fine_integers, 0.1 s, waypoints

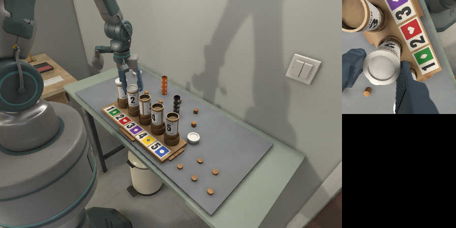R 372 209 163, 2 -1 -100, -90 44 -2, 50. Base. Camera 191 -571 667, 35 69 -63, 90 -43 3
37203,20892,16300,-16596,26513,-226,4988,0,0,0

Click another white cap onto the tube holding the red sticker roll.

37181,20869,17072,-16608,26530,-230,4037,-4,20,1
